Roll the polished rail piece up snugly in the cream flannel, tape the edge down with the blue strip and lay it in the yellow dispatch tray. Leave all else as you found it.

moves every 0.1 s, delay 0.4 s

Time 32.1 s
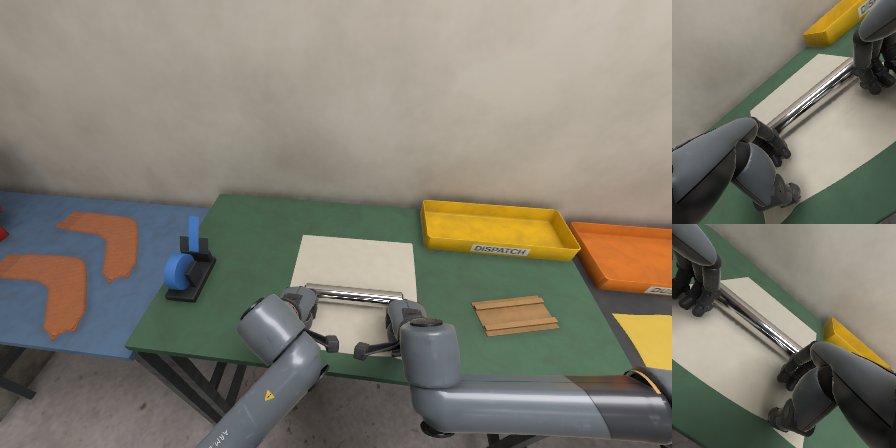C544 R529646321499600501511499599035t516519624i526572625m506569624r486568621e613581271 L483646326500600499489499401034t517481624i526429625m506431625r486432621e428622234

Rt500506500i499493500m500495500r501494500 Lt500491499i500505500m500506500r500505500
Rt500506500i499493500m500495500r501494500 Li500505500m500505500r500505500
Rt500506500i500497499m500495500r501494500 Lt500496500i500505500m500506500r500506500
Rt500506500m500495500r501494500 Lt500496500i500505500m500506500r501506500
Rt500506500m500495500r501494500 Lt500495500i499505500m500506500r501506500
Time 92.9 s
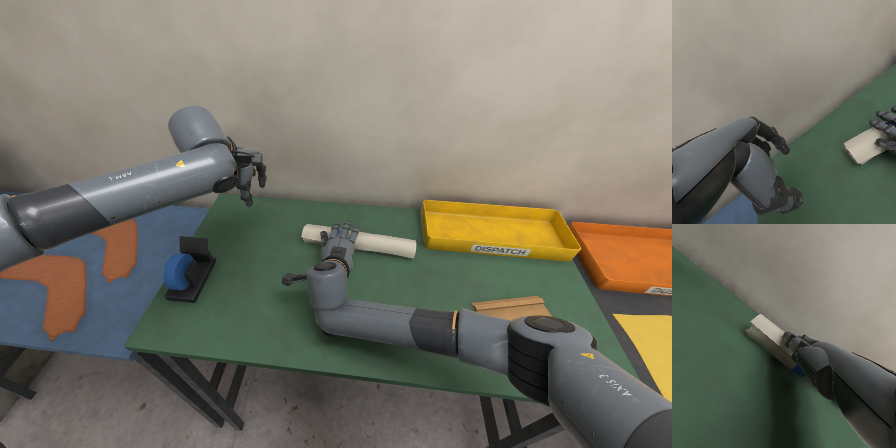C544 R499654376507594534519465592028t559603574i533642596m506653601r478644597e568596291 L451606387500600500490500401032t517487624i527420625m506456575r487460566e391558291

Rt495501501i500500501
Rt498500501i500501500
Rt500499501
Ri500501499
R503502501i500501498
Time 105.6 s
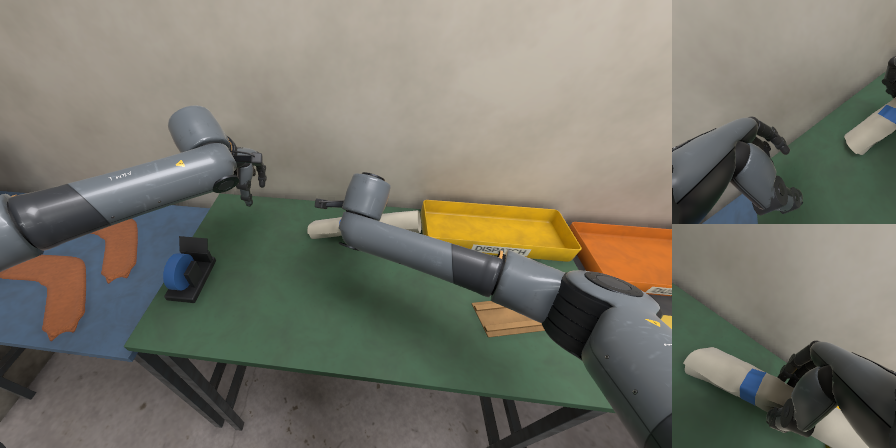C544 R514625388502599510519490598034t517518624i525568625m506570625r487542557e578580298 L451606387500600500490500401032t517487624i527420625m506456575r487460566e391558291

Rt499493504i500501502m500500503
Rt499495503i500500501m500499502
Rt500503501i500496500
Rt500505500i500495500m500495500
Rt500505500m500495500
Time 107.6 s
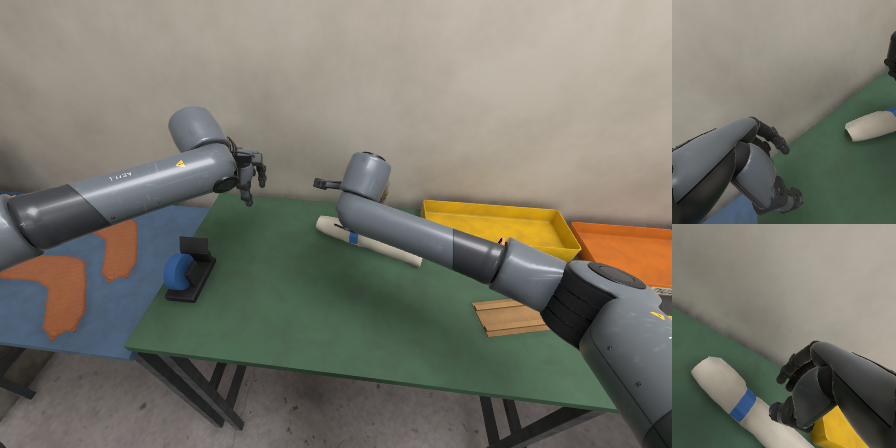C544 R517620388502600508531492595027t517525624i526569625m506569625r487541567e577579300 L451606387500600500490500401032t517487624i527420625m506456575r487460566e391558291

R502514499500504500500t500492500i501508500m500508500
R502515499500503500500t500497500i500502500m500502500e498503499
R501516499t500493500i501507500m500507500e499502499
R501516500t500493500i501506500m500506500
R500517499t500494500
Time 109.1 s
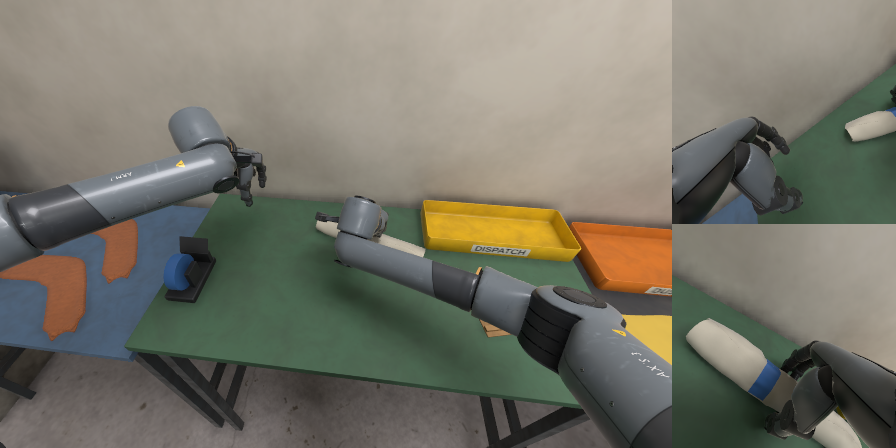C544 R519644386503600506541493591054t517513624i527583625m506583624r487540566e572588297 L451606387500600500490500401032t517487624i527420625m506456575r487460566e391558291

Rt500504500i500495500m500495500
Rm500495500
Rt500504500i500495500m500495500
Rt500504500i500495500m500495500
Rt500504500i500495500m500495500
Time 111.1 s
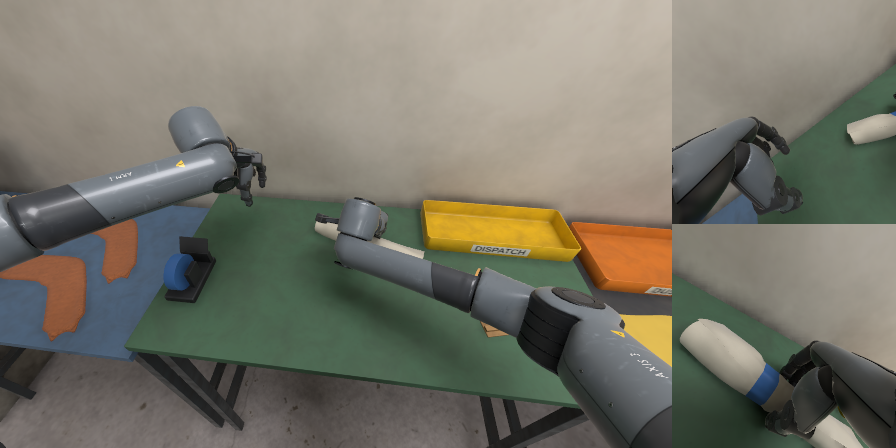C544 R519644386503600506541493591036t517514624i525567625m506566626r487540567e572588296 L451606387500600500490500401032t517487624i527420625m506456575r487460566e391558291

Rt502526495r500500497
Rm500488495r500500497
hold
Rr500501497
R500497499
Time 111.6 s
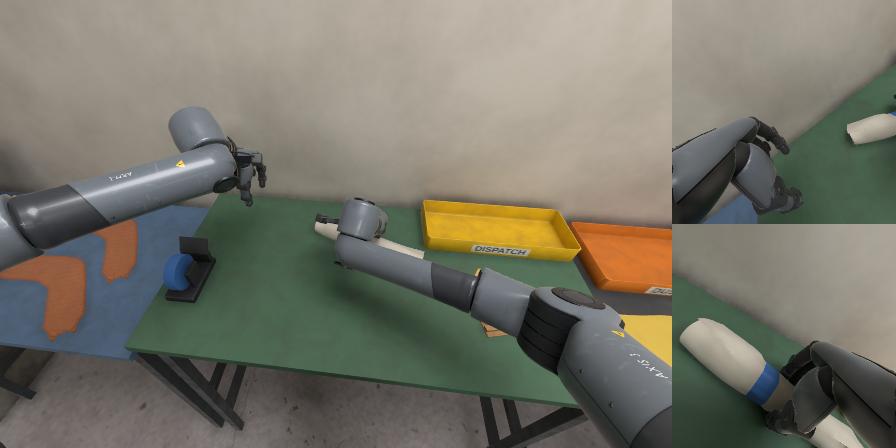C544 R519644386503600506541493591035t517515624i525566625m506566625r487541562e572588296 L451606387500600500490500401032t517487624i527420625m506456575r487460566e391558291

R500496499
Ri499488496r500501499
hold
Rr500501499
hold
hold
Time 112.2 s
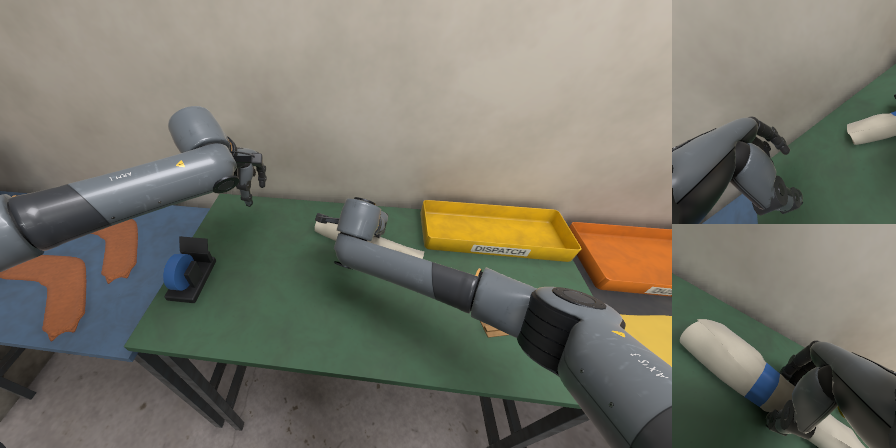C544 R518644386503600506541493591034t516515624i525566625m506565625r487541557e572588296 L451606387500600500490500401032t517487624i527420625m506456575r487460566e391558291

hold
hold
hold
R500497500
R500494500
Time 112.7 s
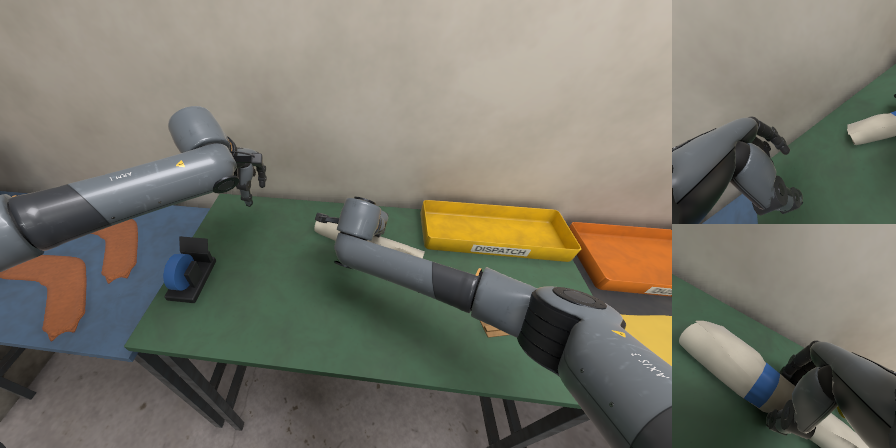C544 R519644386503600507541493591033t516515624i525565624m506565625r486543556e572588296 L451606387500600500490500401032t517487624i527420625m506456575r487460566e391558291

R500492500
R500489500
R500491498
R500490499m500489496
R500492500
R500494500
hold
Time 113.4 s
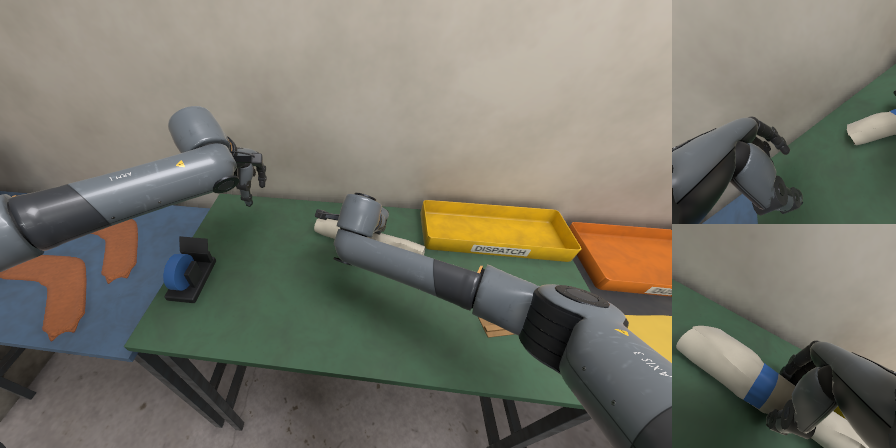C544 R519642386503600507541493591033t516515624i525565624m506564624r486543556e572587297 L451606387500600500490500401032t517487624i527420625m506456575r487460566e391558291

Ri499488497m500489496
hold
Rt502525495
Rm500489496
Rt502526495
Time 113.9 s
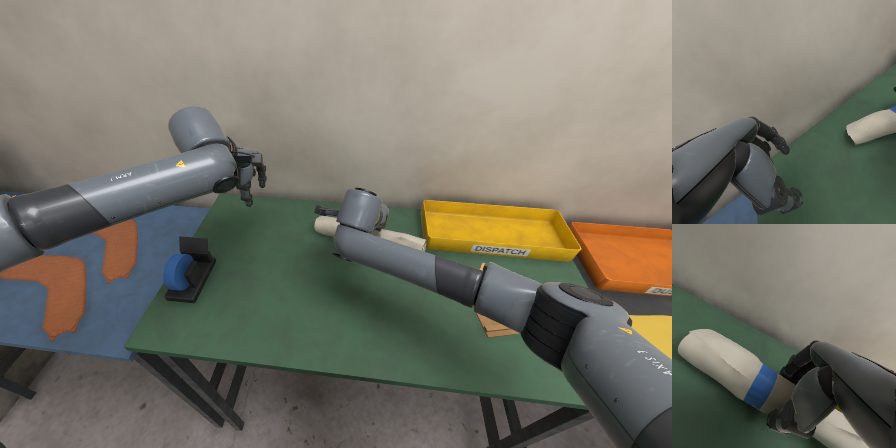C544 R519639386503600507541493591032t516516624i525565624m506564624r486543556e573586297 L451606387500600500490500401032t517487624i527420625m506456575r487460566e391558291

hold
hold
R500499499i499487496m500488495
hold
hold
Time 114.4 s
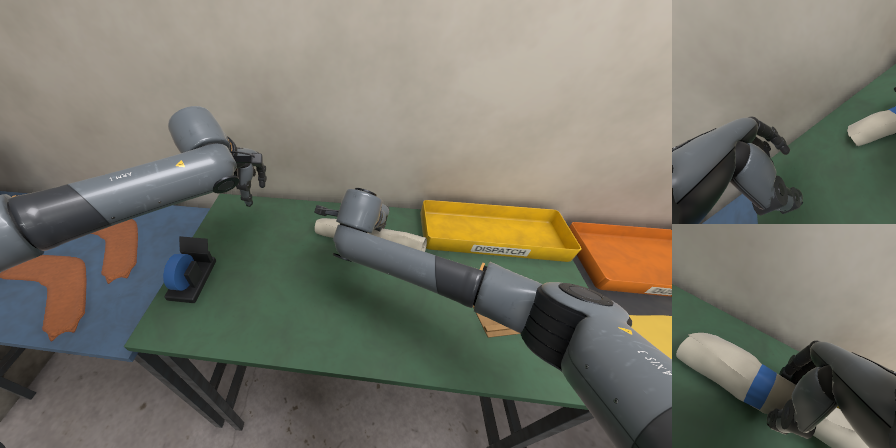C544 R519639386503600506541493591031t516517624i525565625m506564625r486543556e573586297 L451606387500600500490500401032t517487624i527420625m506456575r487460566e391558291

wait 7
R500503500
R500507500
R500509499e500501500
R500508499
R500506500t503525494
R500505499m500488496
Rt502518497i500495499m500495498r500499502
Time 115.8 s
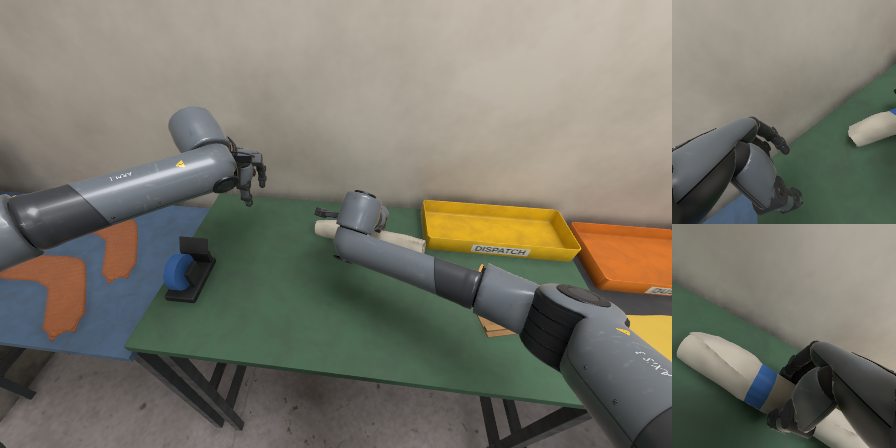C544 R519641386503600506541493591031t516517624i525565625m506564625r486543556e572587297 L451606387500600500490500401032t517487624i527420625m506456575r487460566e391558291

Rt501504499i501508500m500508499r500499505
Rt501494500i502516500m500517499r500498509
Rt501492500i502517499m500517499r500499508
Rt501490500i501514499m500515499
Rt500495500i500505500m500505500
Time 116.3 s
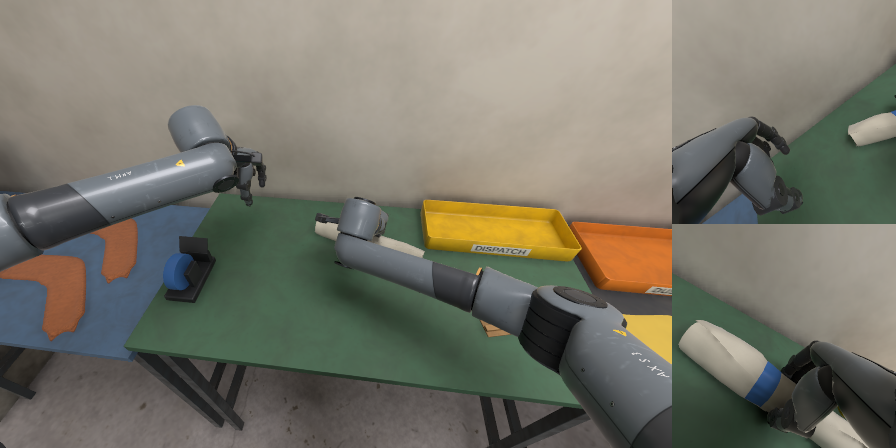C544 R519644386503600506541493591030t516518624i525565625m506564625r486542557e572587296 L451606387500600500490500401032t517487624i527420625m506456575r487460566e391558291

Rt500499500
R500500500t499500500
R496500501
R492499502t500501500
R489499503i500499500m500499500
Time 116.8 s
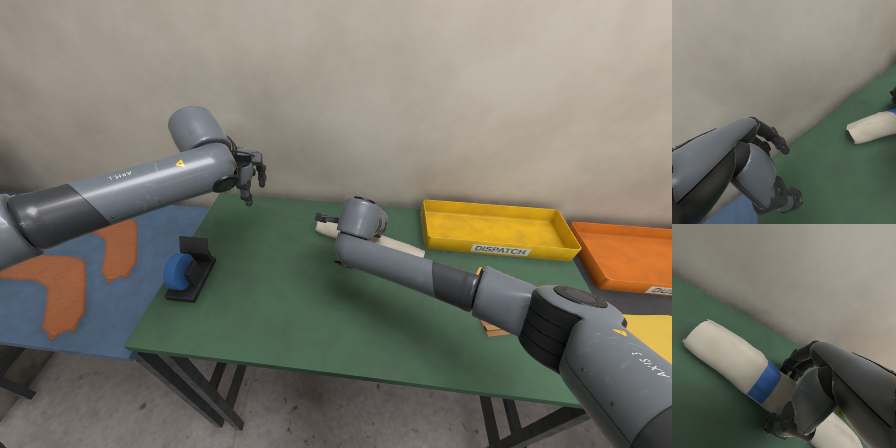C544 R518643386503600507541493591058t517510623i527585624m506585624r487541566e572587297 L451606387500600500490500401032t517487624i527420625m506456575r487460566e391558291

R490499503
R494500501
R498500500
hold
Rt500503500i500497500m500497500
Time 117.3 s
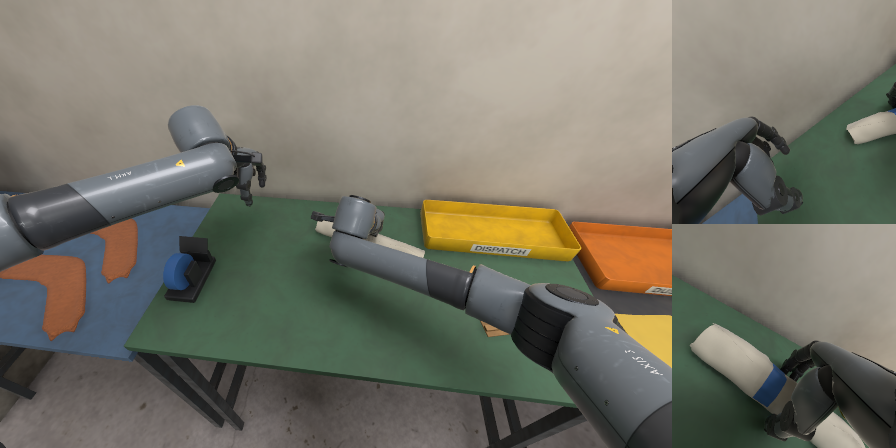C544 R516643387503600506541493591056t517511623i527583625m506583624r487541566e569587297 L451606387500600500490500401032t517487624i527420625m506456575r487460566e391558291

Rt500505500i500495500m500495500
hold
Rt500504500i500495500m500495500
Rt500504500i500495500m500495500
Rt500504500i500495500m500495500
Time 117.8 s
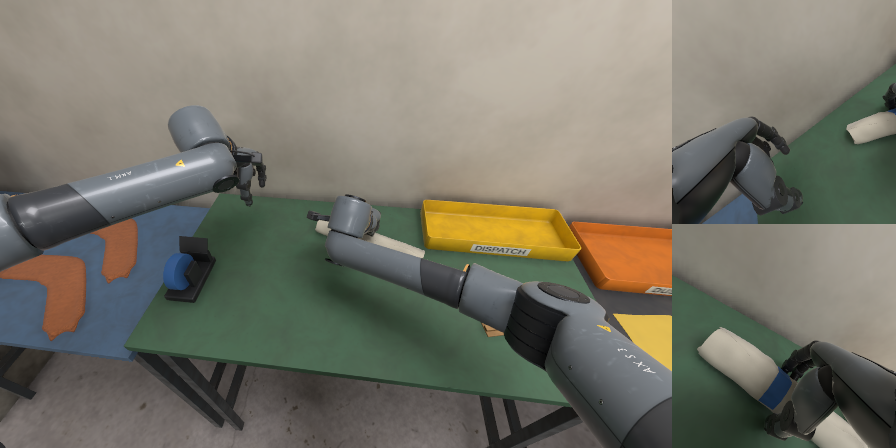C544 R514643387503600506541493591054t517511623i527582625m506582624r487541566e568587298 L451606387500600500490500401032t517487624i527420625m506456575r487460566e391558291

Rt500504500i499495500m500495500
Rt500504500i499494500m500495500
Rt500504500i499494500m500495500
Rt500505500i499494500m500495500
Rt500501500i499493500m500494500
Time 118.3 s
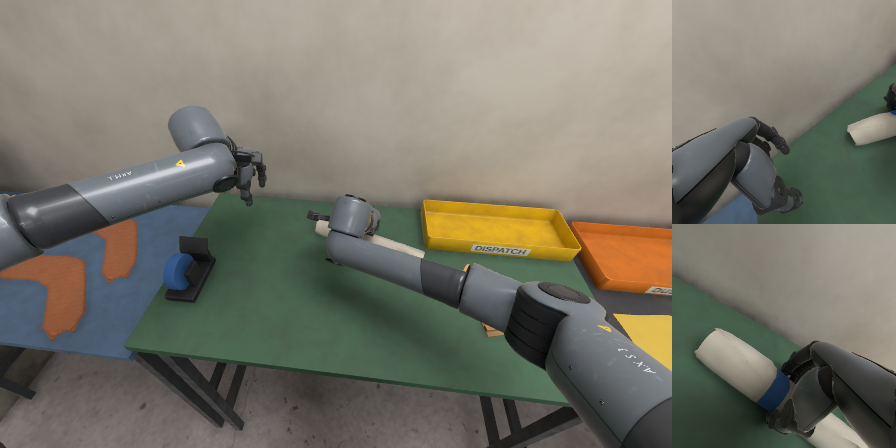C544 R514643387503600507541493591042t517517624i526576625m506575624r487541566e568587298 L451606387500600500490500401032t517487624i527420625m506456575r487460566e391558291

Ri500497499m500494499
Rm500493499
Rm500493499
Rt501506499i500496499m500497498
Rt501515498i499492499m500493497r500500498
Rt502523496i499489498m500490496r500500497
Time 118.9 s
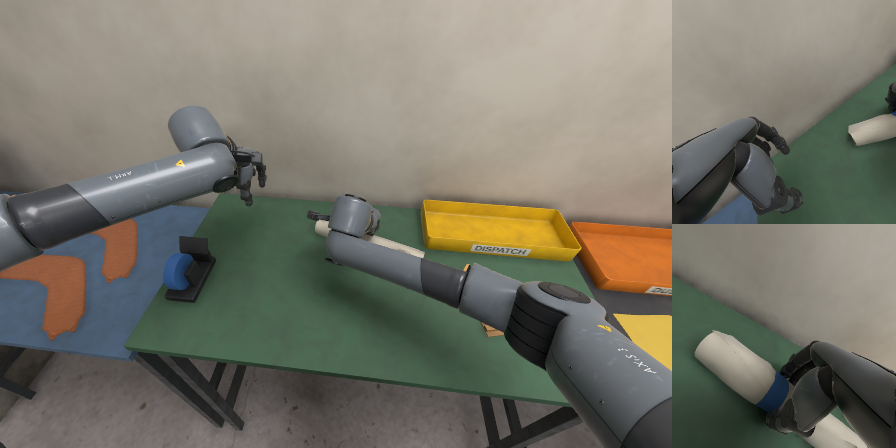C544 R514643388503600507541493591038t516516624i526570626m506570626r487541566e568587298 L451606387500600500490500401032t517487624i527420625m506456575r487460566e391558291

Rt502525495i499488497m500489496
Rr500500497
Ri499488497r500500497
hold
Rr500500497
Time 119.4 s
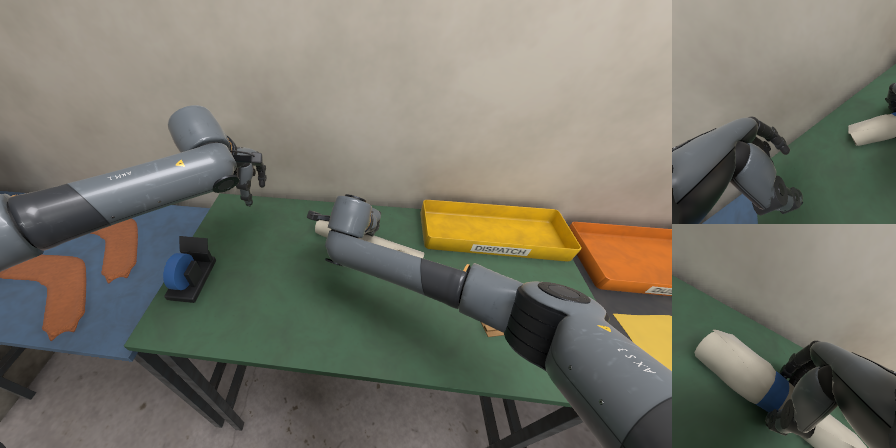C544 R514643387503600506541493591037t517516624i526569625m506569625r487541565e568587298 L451606387500600500490500401032t517487624i527420625m506456575r487460566e391558291

hold
Rm500488496r500501497
hold
R500499500r500501498
R500497500r500501499
R500494500r500501499
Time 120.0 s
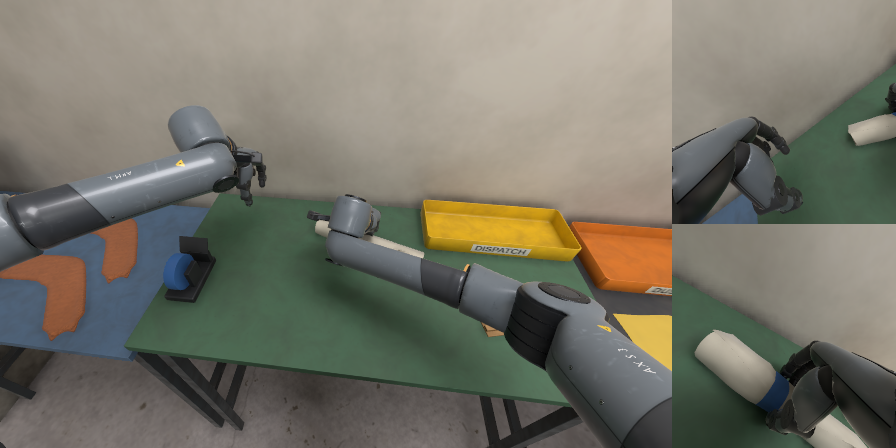C544 R514643387503600506541493591037t517516624i526569625m506569625r487541560e568587298 L451606387500600500490500401032t517487624i527420625m506456575r487460566e391558291

R500490500
R500488500t502525495
R500487499
R500489499
R500491500
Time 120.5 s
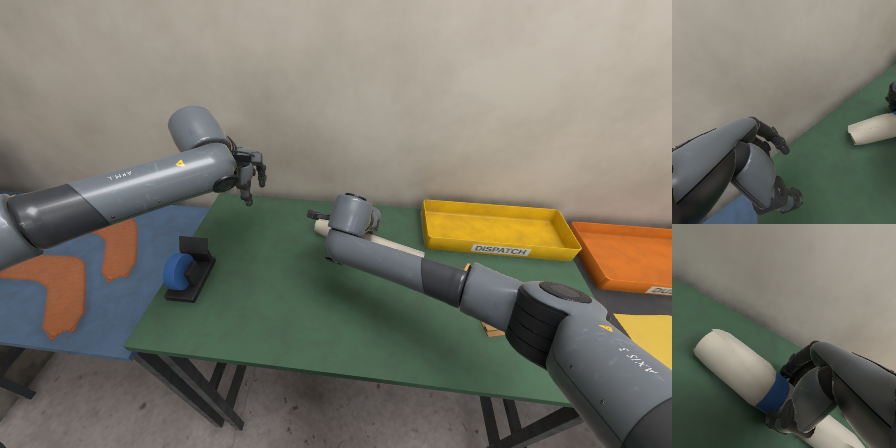C544 R514642387503600506541493591037t517516624i526569625m506569625r486543557e568587298 L451606387500600500490500401032t517487624i527420625m506456575r487460566e391558291

R499493500
hold
hold
R500498499
Ri499487497
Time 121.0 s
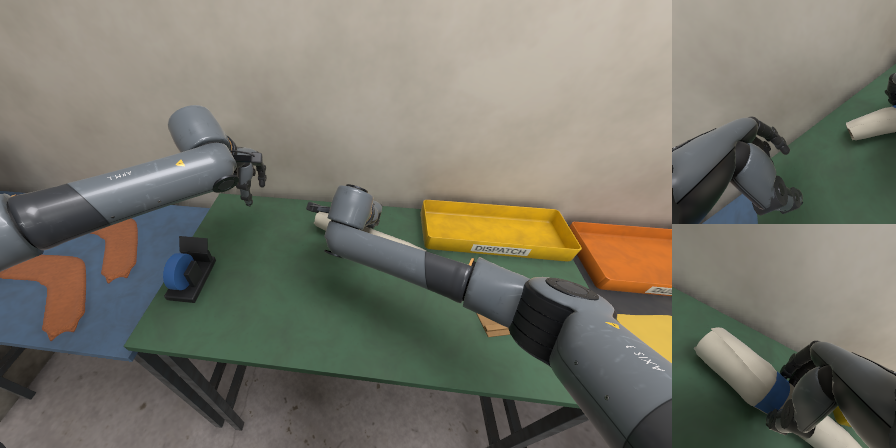C544 R514637387503600507541493591037t517516624i526569625m506569625r486543557e569585298 L451606387500600500490500401032t517487624i527420625m506456575r487460566e391558291

hold
hold
hold
hold
hold
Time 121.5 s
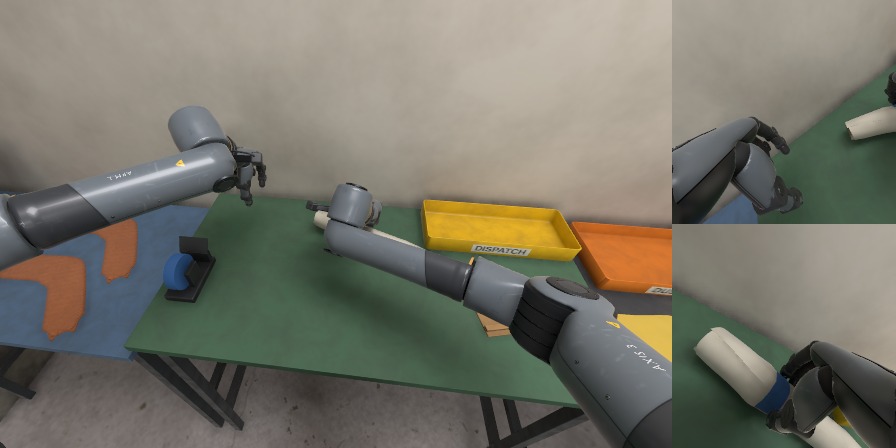C544 R514637387503600507541493591037t516516624i526569625m506569625r486543557e569585298 L451606387500600500490500401032t517487624i527420625m506456575r487460566e391558291

hold
R502489500e504493502
R503478500e507490503
R504467500e508488504
R505463499e508487505
R508462500
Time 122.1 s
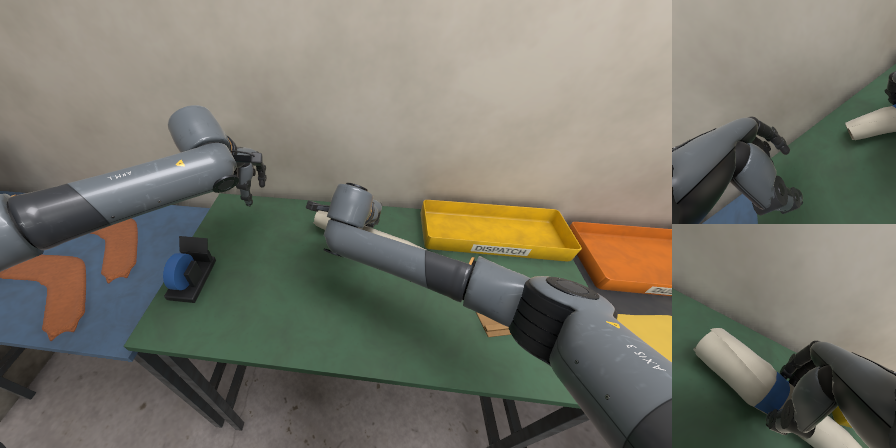C544 R514637387503600507541493591037t516515624i526569625m506569625r486543557e569585298 L451606387500600500490500401032t517487624i527420625m506456575r487460566e391558291

R511465501500499500500
R518469502500498500500
R526477502500497500500
R537486502500496500500
R545493503500495500500e533495487
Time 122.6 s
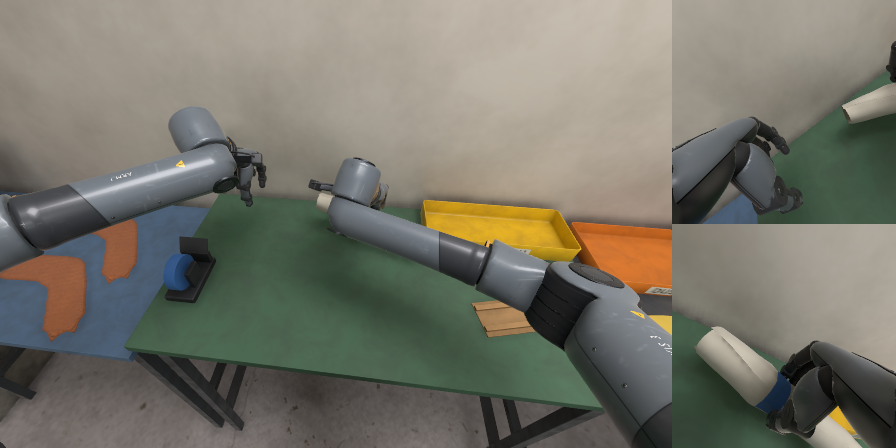C544 R517621388503600507541493591037t516515624i525569625m506569625r486543557e574580300 L451606387500600500490500401032t517487624i527420625m506456575r487460566e391558291

R551497504500495500500e534494485
R552498504500495499500e533493483
R552499504500494500500
R552499504500494500500
R552499505500494500500
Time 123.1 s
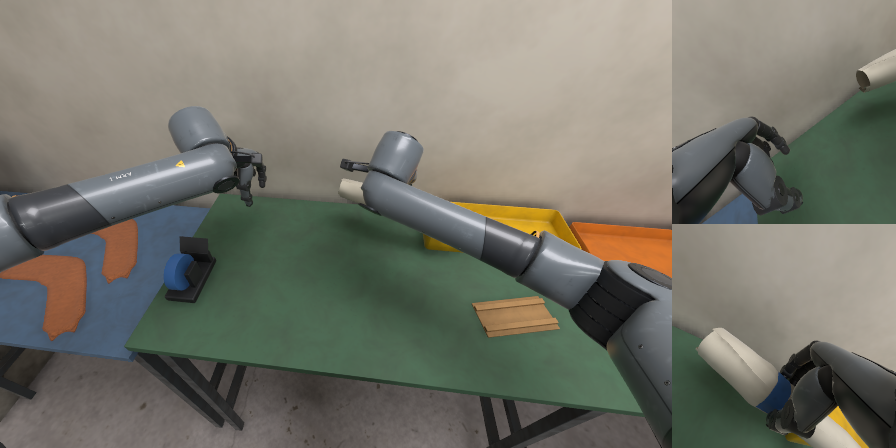C544 R533611389502600507535492593037t516515624i525569625m506569625r486543557e587576297 L451606387500600500490500401032t517487624i527420625m506456575r487460566e391558291

R552499505500494500500
R552499504500495500500
R552500504501495499500e518489485
R552500504501494499500
R551500504500494500500
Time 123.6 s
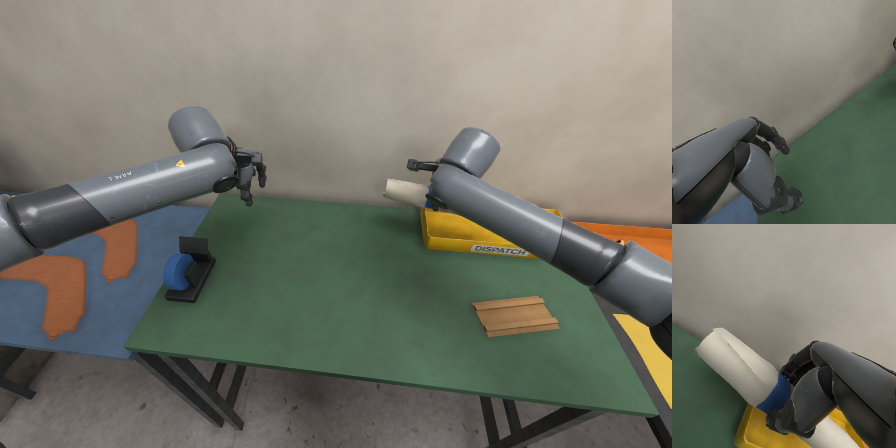C544 R561611393502600508525492597037t516515624i525569625m506569625r486543557e602573287 L451606387500600500490500401032t517487624i527420625m506456575r487460566e391558291

R543506503500495500500
R534513503501497500500
R520522502501498500500
R510529501
R503534500
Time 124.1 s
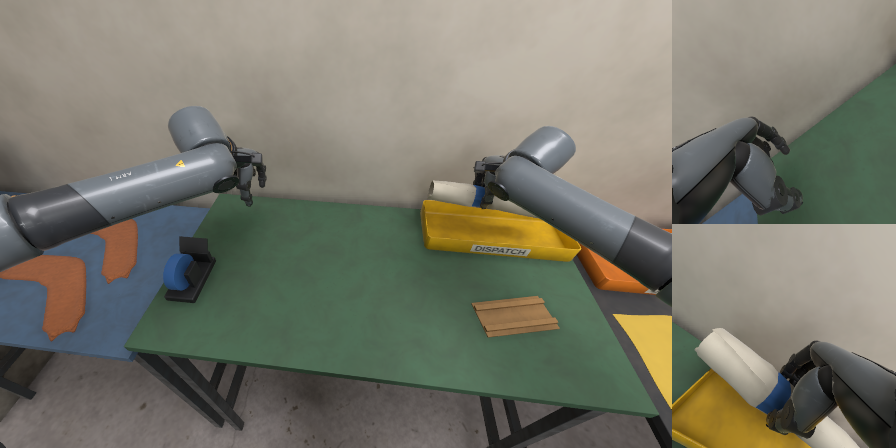C544 R589612396501600508514492599037t516515624i525569625m506569625r486543557e611569280 L451606387500600500490500401032t517487624i527420625m506456575r487460566e390558291

R501535499
R499531499
R499525499
R499519499
R499515499t502526495
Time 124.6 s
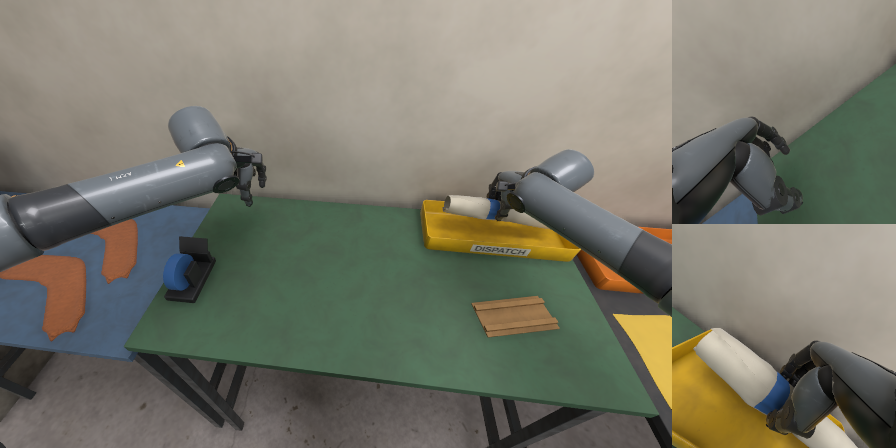C544 R600625397501600509511491599037t516515624i525569625m506569625r486543557e610573279 L451606387500600500490500401032t517487624i527420625m506456575r487460566e390558291

R500510500
R500508500
R500504499
Rm500488496
hold
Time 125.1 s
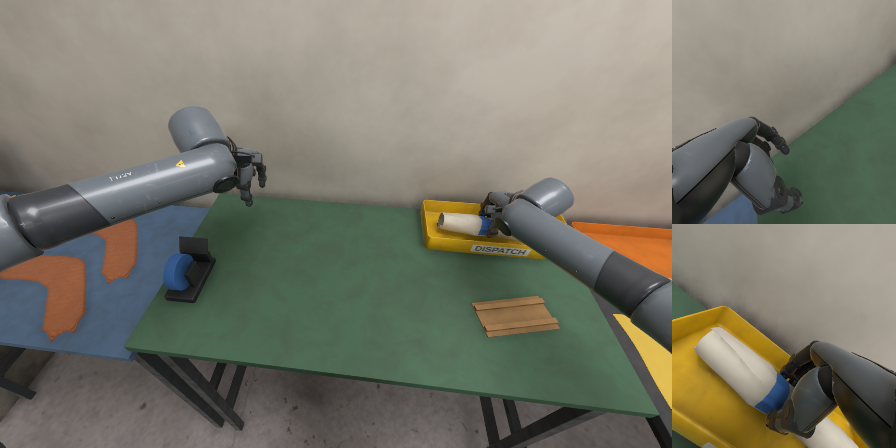C544 R600639397501600509511491599037t516515624i525569625m506569625r486543557e607579279 L451606387500600500490500401032t517487624i527420625m506456575r487460566e390558291

hold
hold
hold
hold
hold
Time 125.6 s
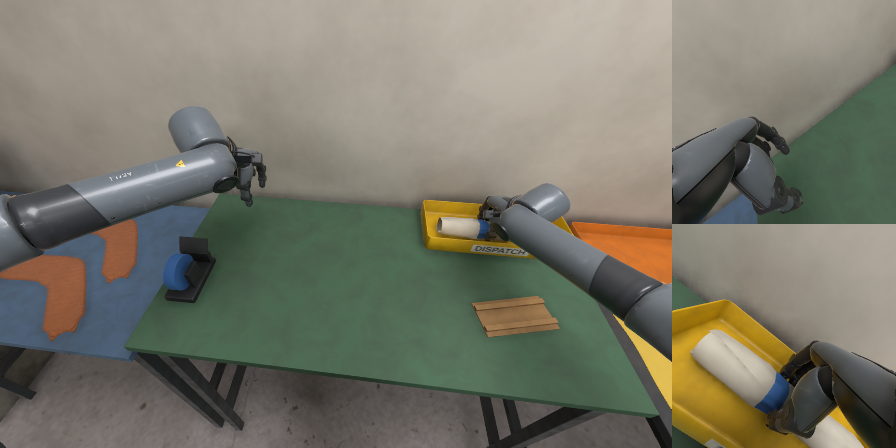C544 R600642397501600509511491599037t516515624i525569625m506569625r486543557e606580279 L451606387500600500490500401032t517487624i527420625m506456575r487460566e391558291

hold
R500499500
Rt503532492i499484496m500485495
R499500499t503533491i499484495m500484494e501497501
R499502499m500485494
Rt502526494i499490497m500490496r500499502
Rt501511498i500501499m500501499r500499505
Rt501501500i501508500m500508500r500498509
Rt500499500i501508500m500508500
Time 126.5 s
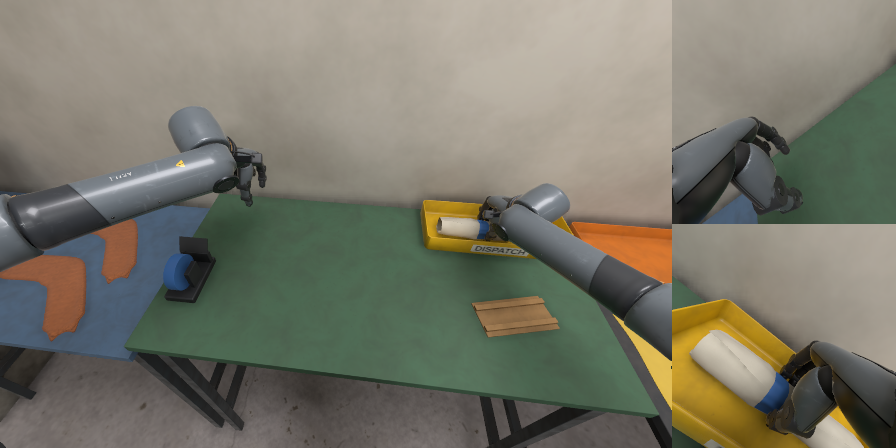C544 R600642397501600509511491599037t516515624i525569625m506569625r486543557e606580279 L451606387500600500490500401032t517487624i527420625m506456575r487460566e391558291

Ri501507499m500507499r500499505
Rt500498500i500503500m500503500
hold
Rt500497500i500501500m500502500
Ri500502500
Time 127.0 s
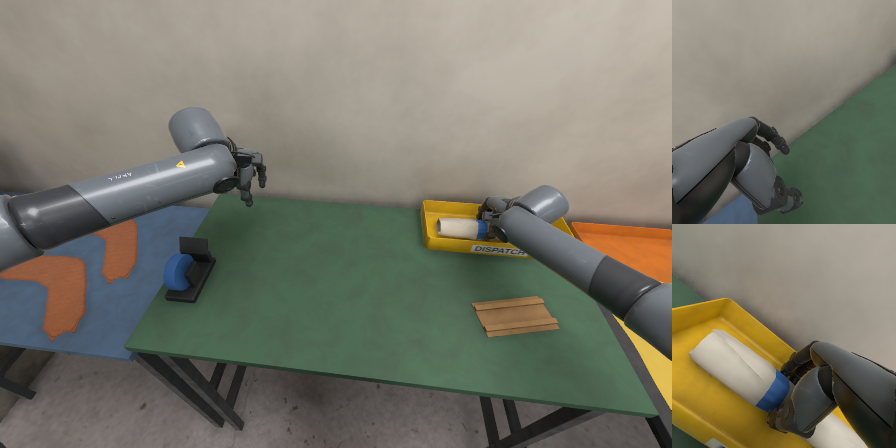C544 R600643397501600509511491599042t517517624i526575625m506575625r487541564e606580280 L451606387500600500490500401032t517487624i527420625m506456575r487460566e391558291

hold
hold
Rt500497500i500502500m500502500
Rt500497500i500503500m500503500
hold
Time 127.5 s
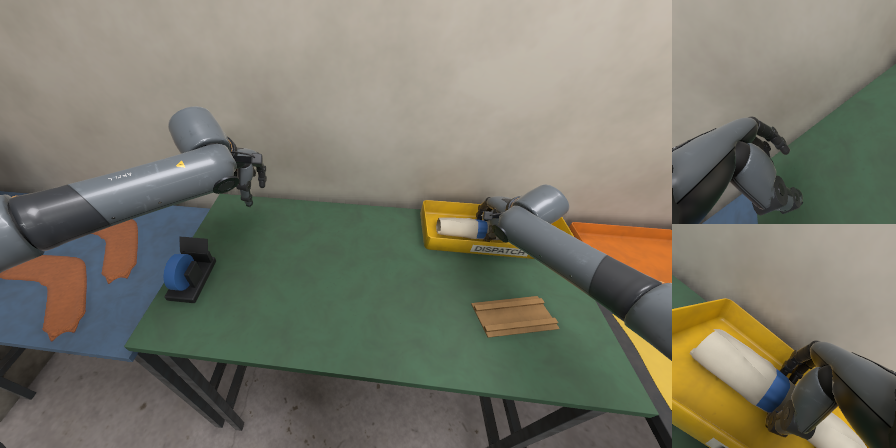C544 R600643397501600509511491599050t517514624i527580625m506580624r487540566e606580280 L451606387500600500490500401032t517487624i527420625m506456575r487460566e391558291

hold
Rt500498500i500502500m500502500
Rt500496500i500503500m500503500
hold
hold
R500498500t500498500i500502500m500502500
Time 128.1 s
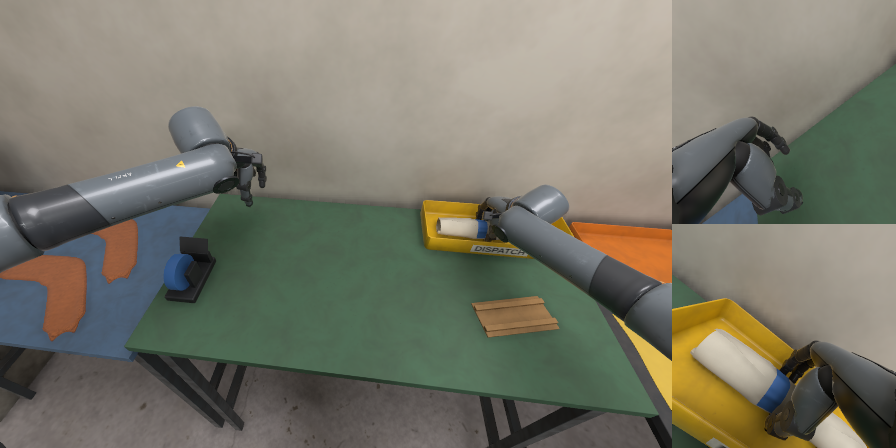C544 R600643397501600509511491599056t516511624i527583625m506583624r487540566e606580280 L451606387500600500490500401032t517487624i527420625m506456575r487460566e391558291

R500491500t500497500i500503500m500503500
R500483500
R500475500t501495500i500504500m500505500
R500469499t501497500m500503500
R500468497t500494500i501505500m500506500
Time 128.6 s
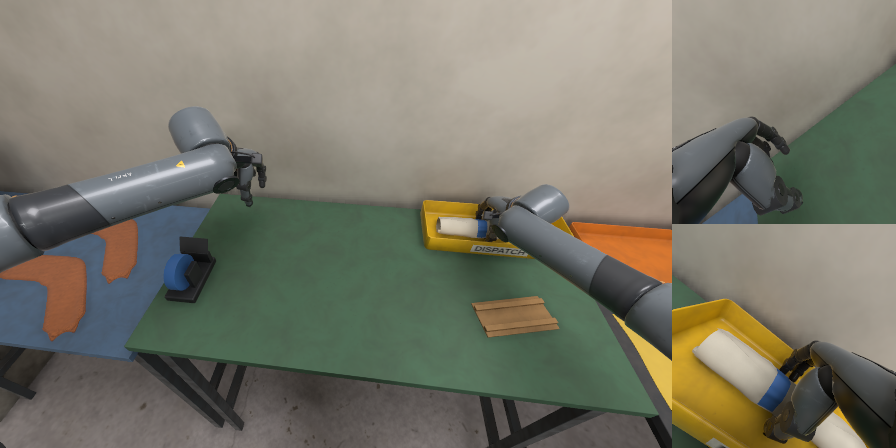C544 R600642397501600509511491599063t516507624i527586625m506586624r487540566e606580280 L451606387500600500490500401032t517487624i527420625m506456575r487460566e391558291

R499470493t500498500i500503500m500502500
R498469482t500494500i501506500m500506500
R497468472t500497500i500503500m500503500e522482476
R496469464t500494500i501506500m500506500e524478470
R495471461t500497500i500502500m500503500
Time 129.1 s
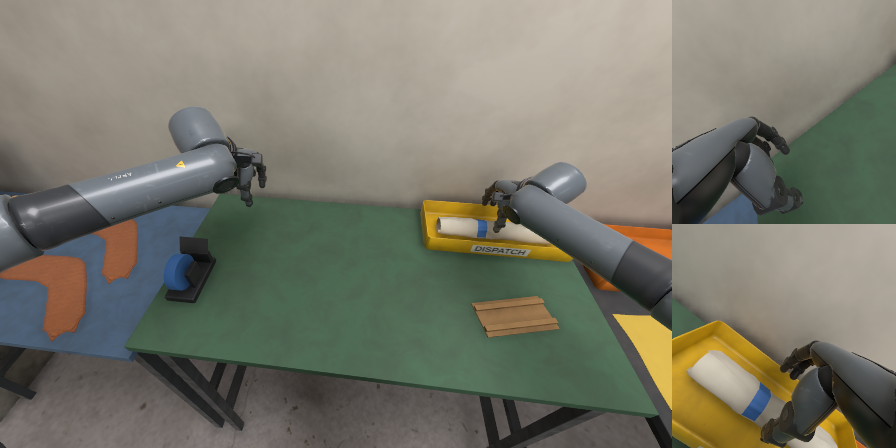C544 R600627396501600509511491599075t517501624i528592625m506593624r487540566e610575278 L451606387500600500490500401032t517487624i527420625m506456575r487460566e391558291

R496476466t500494499i500502501m500506500
R497482474i500502500
R498491486i500503499
Rt500499500i500502499
R499500500499499500500
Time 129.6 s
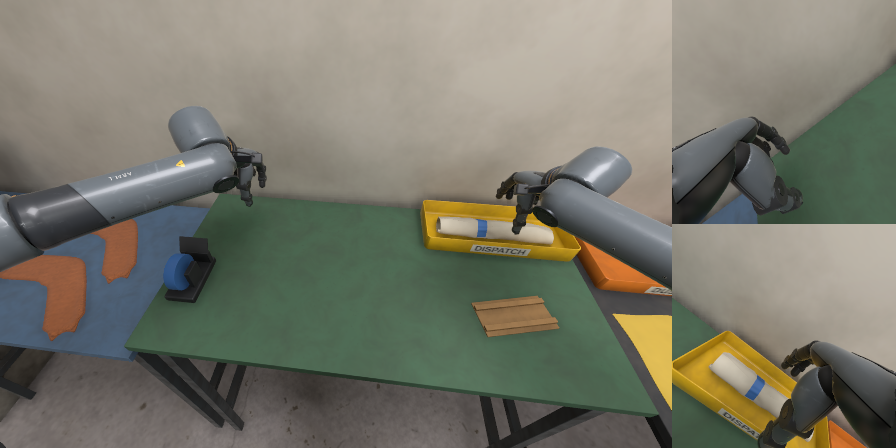C544 R598611380501599510511490599088t517494624i528599625m506599624r487540566e621565265 L451606387500600500490500401032t517487624i527420625m506456575r487460566e391558292

hold
R500500500
hold
hold
hold
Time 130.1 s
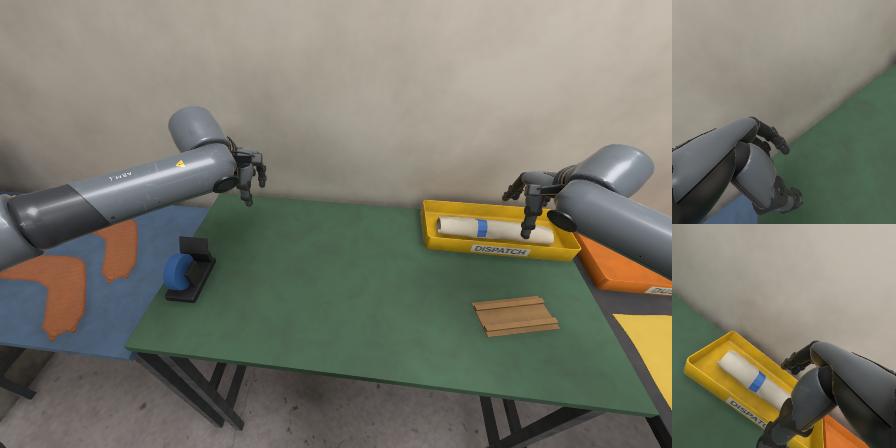C544 R598607374501600509510491599094t516490623i528598626m506603624r487540566e624560259 L451606387500600500490500401032t517487624i527420625m506456575r487460566e391558291

hold
hold
hold
hold
hold
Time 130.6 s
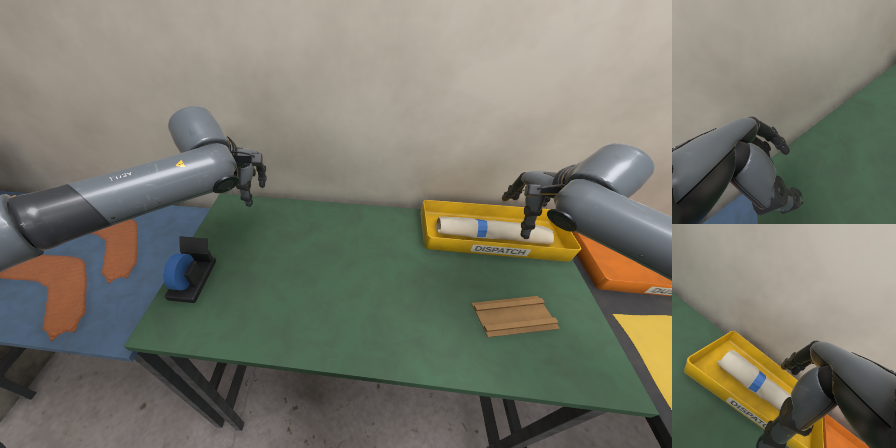C544 R598607374501600509510491599093t516491623i528598626m506603624r487540566e624560259 L451606387500600500490500401032t517487624i527420625m506456575r487460566e391558291

hold
hold
hold
hold
hold
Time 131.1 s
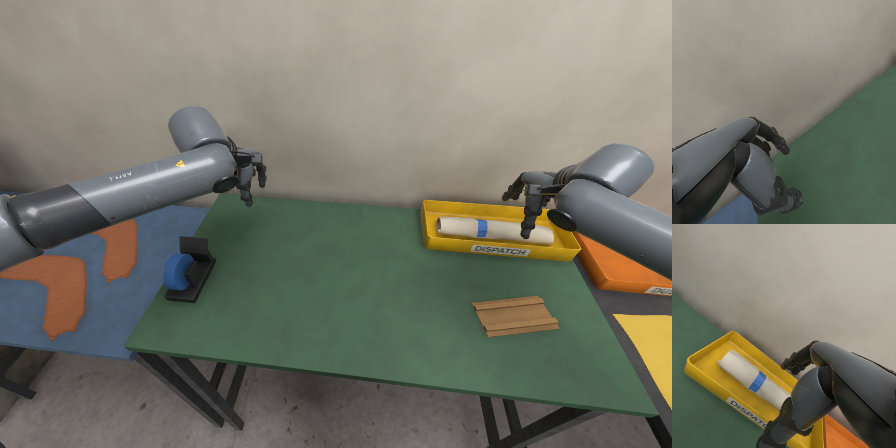C544 R598607374501600509510491599093t516491623i528598626m506603624r487540566e624560259 L451606387500600500490500401032t517487624i527420625m506456575r487460566e391558291

done
